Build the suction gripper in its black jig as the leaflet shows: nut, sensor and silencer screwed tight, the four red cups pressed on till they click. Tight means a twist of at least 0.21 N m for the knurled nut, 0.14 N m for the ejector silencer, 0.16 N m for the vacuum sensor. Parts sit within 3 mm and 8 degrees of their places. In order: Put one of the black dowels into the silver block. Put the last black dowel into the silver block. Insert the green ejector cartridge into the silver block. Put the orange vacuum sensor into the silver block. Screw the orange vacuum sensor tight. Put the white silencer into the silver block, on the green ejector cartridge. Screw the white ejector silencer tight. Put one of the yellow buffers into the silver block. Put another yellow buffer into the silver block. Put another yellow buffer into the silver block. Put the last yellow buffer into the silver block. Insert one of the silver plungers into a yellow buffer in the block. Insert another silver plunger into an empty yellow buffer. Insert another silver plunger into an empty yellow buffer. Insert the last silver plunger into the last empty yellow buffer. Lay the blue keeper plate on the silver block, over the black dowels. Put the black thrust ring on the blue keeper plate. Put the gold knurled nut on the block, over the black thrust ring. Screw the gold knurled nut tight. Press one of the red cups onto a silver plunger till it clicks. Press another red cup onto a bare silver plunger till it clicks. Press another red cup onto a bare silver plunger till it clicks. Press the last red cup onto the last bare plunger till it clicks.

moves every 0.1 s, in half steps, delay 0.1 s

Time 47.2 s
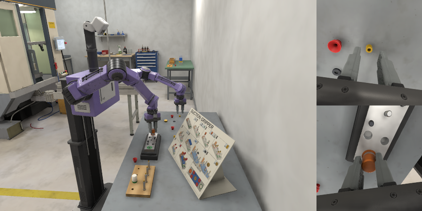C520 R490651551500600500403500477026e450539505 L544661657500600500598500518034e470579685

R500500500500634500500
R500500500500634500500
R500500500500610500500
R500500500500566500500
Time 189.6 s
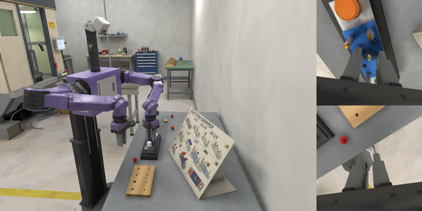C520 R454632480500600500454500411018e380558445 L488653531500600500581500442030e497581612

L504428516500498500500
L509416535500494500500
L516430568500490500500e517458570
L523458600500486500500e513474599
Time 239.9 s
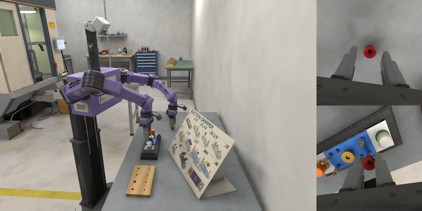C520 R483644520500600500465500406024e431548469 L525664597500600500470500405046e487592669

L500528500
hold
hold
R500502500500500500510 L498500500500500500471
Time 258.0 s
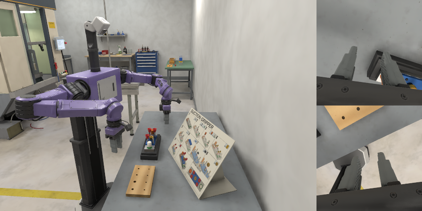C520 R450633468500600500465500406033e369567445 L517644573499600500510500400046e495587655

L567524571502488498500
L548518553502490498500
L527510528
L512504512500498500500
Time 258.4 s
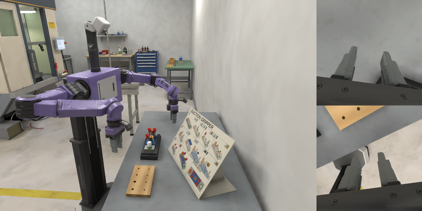C520 R450633468500600500465500406033e370567445 L527647584500600500516500401046e492588661

hold
hold
hold
B504500499
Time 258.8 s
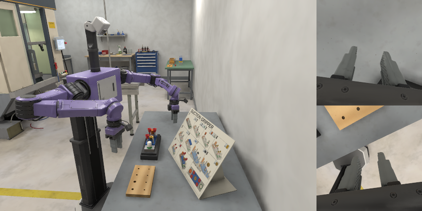C520 R450633468500600500465500406033e370567445 L527648584500600500516500401046e492588661

B516500495
B533500490
L508504497 B547499486
B554499484
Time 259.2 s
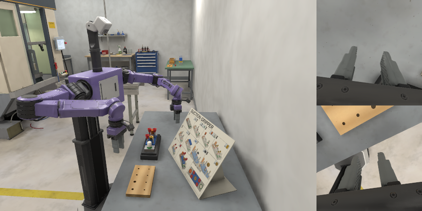C520 R457632463500600500463500407033e377567441 L537647577501600500514499401046e505588654

B553499485
B545500488
B531500491
hold
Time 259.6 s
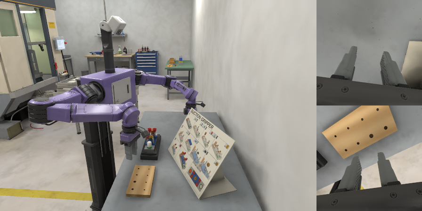C520 R471633452499600500459500409033e389567435 L555648564499600500510500401046e524588643

hold
hold
hold
hold
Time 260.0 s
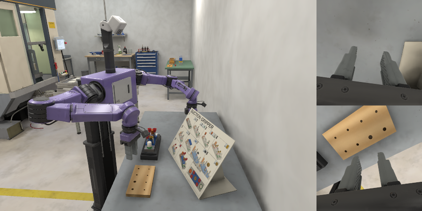C520 R470632453500600500459500409033e389567435 L554647564500600500510500400046e525588642

hold
hold
hold
L501498504
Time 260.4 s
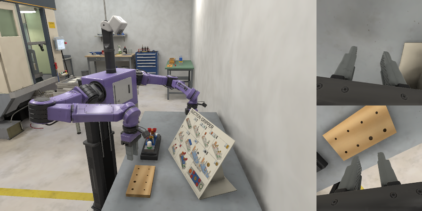C520 R471633452500600500459500409033e389567435 L555647564500600500510500401046e525588642

L514502514500498500500
L532506527500494500500
L556512548500490500500
L572514564500488500500
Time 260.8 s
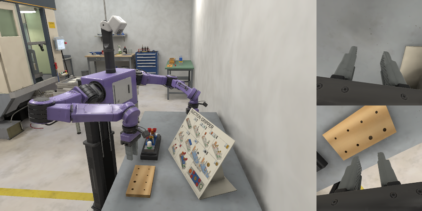C520 R471633452500600500459500409033e389567435 L560648568500600500513500401046e524588644

L585516578500486500500e491504520
L589516582500484500500e492506515
L591518583500484500500e493510509
L593518581500484498500
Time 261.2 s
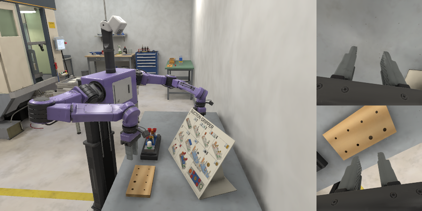C520 R470633453500600500459500409033e389567435 L575651582499600500522500402046e523588647

L591518581500486498500
L591518581500484498500
L589518578500486498500
L581520571502486498500e513510466
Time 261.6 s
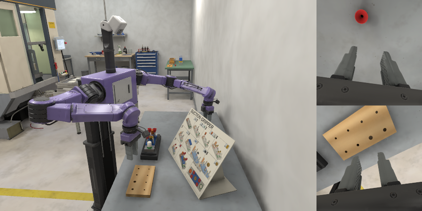C520 R470633453500600500459500409033e389567435 L591655596499600499531500405046e524589645

L558526550502490498500
L535530531
L514522512
L505510503
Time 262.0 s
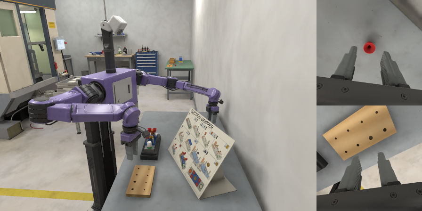C520 R471633453500600500459500409033e389567435 L599659603500600500535500406046e525591640

hold
hold
hold
L500518500
L500534498
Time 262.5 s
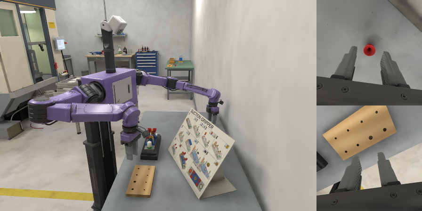C520 R471633453500600500459500409033e389567435 L600660604500600500535500406046e525591640

L500546498
L500542498
L500528500
hold
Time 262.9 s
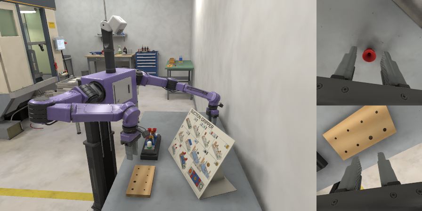C520 R471633453500600500459500409033e389567435 L600667603500600500535500406046e525594637

hold
L498498500500500500471
hold
L500500500
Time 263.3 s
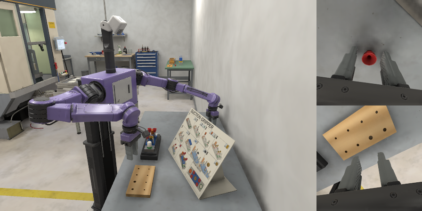C520 R470633453500600500459500409033e389567435 L599668603500600500535500406025e525594638

hold
L500498500
L500488498
L495474497
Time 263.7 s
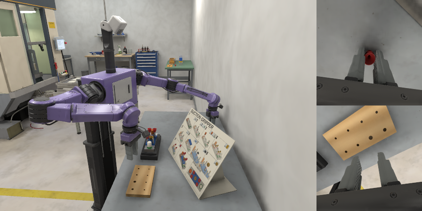C520 R471633453500600500459500409033e389567435 L599668603500600500535500406020e525593638

L482458487500502500497e496490525
L464450473500504500500
L440452452500506500500
L420458437500510500500
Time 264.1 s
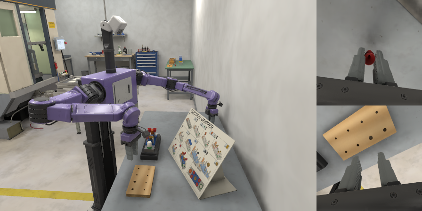C520 R471633453500600500459500409033e389567435 L596661600500600500534500406020e524591643

L406468427500512502500
L399474422500512502500e491496522
L399476420498512502500
L397478420498512502500
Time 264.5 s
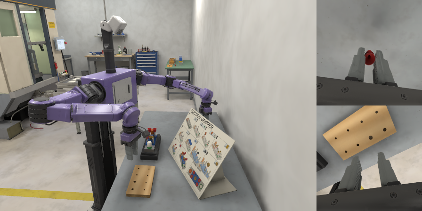C520 R470633453500600500459500409033e389567435 L580655588501600500527500404020e522589649

L399478420500512502500
L397478420500512502500e506496489
L397476418500512502500e509500480
L397476418500512502500e512500474
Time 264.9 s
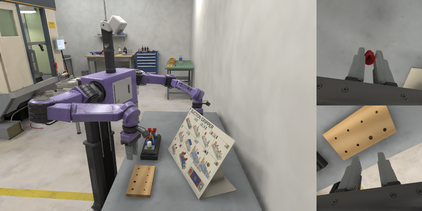C520 R470633453500600500459500409033e389567435 L562651574501600500520500402020e523588648

L399476420500514502500e515500465
L399478420500514502500e518500457
L399478420500514502500e519498451
L397478420500512502500e520496444
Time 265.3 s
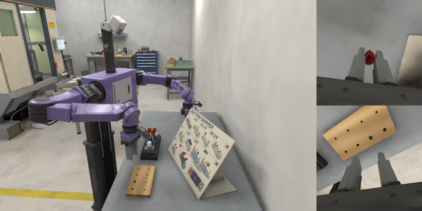C520 R471633453500600500459500409033e389567435 L544647560500600500512500401020e526588640

L399476420500512500500e520494434
L399476422500512500500e518496431
L399476422498512500500e516490419
L399476422498512502500e513488413
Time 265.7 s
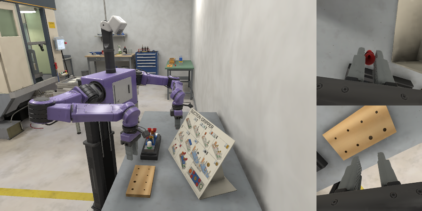C520 R471633453500600500459500409033e389567435 L526642546501600500505500400020e529587628

L399478422500512502500e508490404
L399478422500512502500e504488402
L401478422500512500500e497488399
L406482425498512500500e491488402
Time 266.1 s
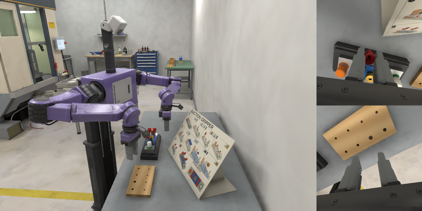C520 R471633453500600500459500409033e389567435 L508639532500600501497501400020e530584610

L418488436498510500500e487492415
L432500450498508500500e486498433
L457508468500506500500e487506453
L475512482
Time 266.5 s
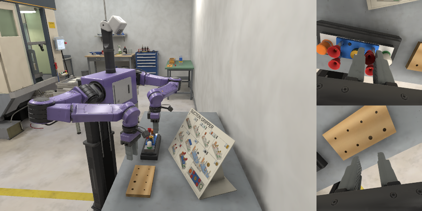C520 R470633452500600500459500409033e389567435 L494637521500600500491500400020e527584597

hold
L498504498498500500505
hold
hold
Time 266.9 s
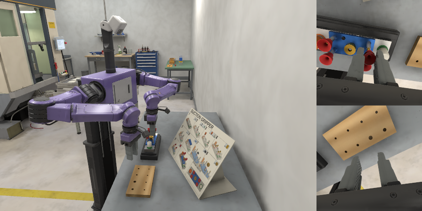C520 R471633452500600500459500409033e389567435 L492638519500600500490500400023e527585596

hold
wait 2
L498506502500500500490
L499514504
L499518504
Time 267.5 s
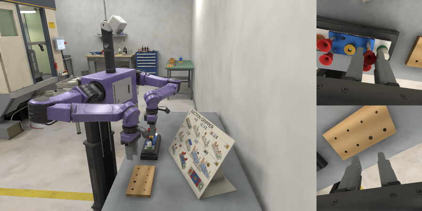C520 R470633452500600500459500409033e389567435 L492639519500600500490500400024e527585596

L500518502
L500516500
L500514500
L500510500
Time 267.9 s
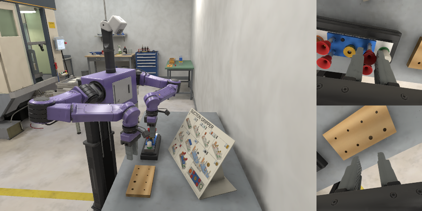C520 R470633453500600500459500409033e389567435 L492642520500600500490500400024e527587596

hold
hold
hold
L500506500
L498512500
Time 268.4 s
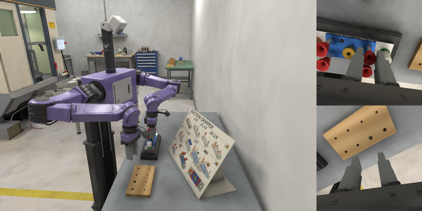C520 R470633453500600500459500409033e389567435 L492643520500600500490500400024e527587596

L498518500e496520501
L500522502e496520501
L500524502
L502520502
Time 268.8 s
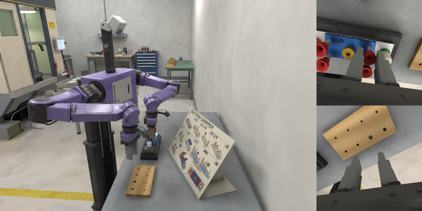C520 R470632453500600500459500409033e389567435 L491644520501600499490499400024e526588596

L502514502
L502508502502500502500
L502502502
L500496502
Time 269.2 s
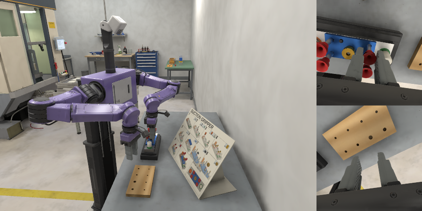C520 R470633452500600500459500409033e389567435 L491644520500600500490500400024e527588596

L500494502
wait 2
L500500500
L500502500500500500510
L500502500500500500509
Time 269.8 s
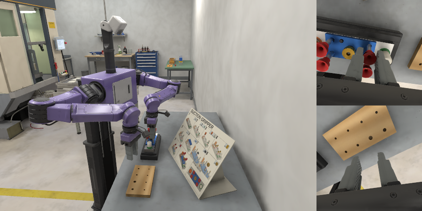C520 R471633452500600500459500409033e389567435 L491643520500600500490500400024e527588596

hold
hold
L500496500
L500480502
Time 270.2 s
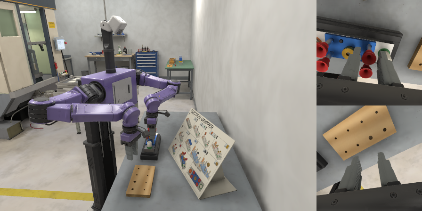C520 R471633452500600500459500409033e389567435 L492644520500600500490500400033e527588596

L501458504500500500537e504476501
L508436523e511464521
L515426546e516454542
L526436579e522456580
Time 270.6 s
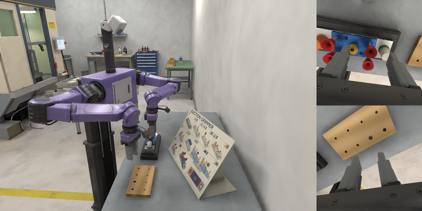C520 R470633452500600500459500409033e389567435 L493634523500600500490500400070e528582599

L534450602e520466606
L538462616e512478622
L540466619e501482627
Re500498500 L540468619e489482631
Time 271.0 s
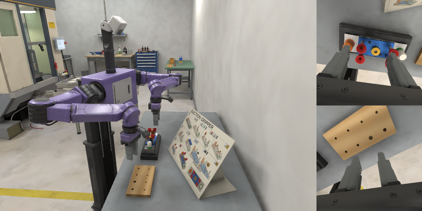C520 R471633453500600500459500409033e389566435 L499626542500600499490499400070e531577619

L538468620e480484635
L538468620e467484632
L538466618e455484634
L537468614e442486628
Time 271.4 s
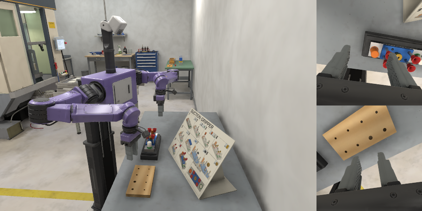C520 R470633452500600500459500409033e389567435 L506620562500600499490499400070e526575644

L534472606e437486619
L527478587e443492591
L520484564
L511490535
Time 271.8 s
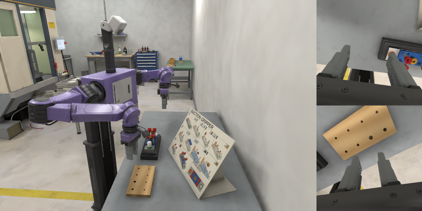C520 R470633453500600500459500409033e389567435 L511616578500600499491499400070e516573662

L506496515
hold
hold
hold
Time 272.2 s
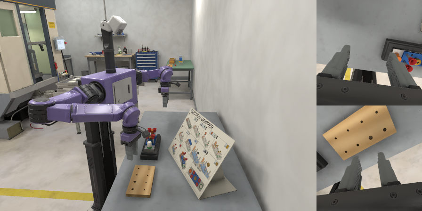C520 R471633452500600500459500409033e389567435 L512615580500600500490500400070e514573663

hold
hold
hold
hold
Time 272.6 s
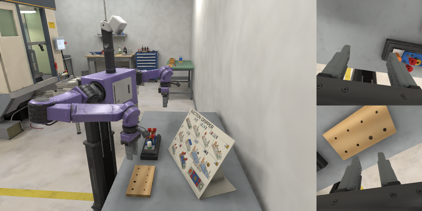C520 R470633453500600500459500409033e389567435 L512615580500600500490500400070e514573663

hold
hold
hold
hold
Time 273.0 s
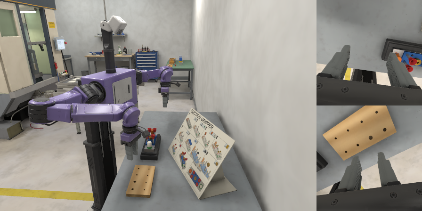C520 R471633453500600500459500409033e389567435 L512615580500600500490500400070e514573663

done
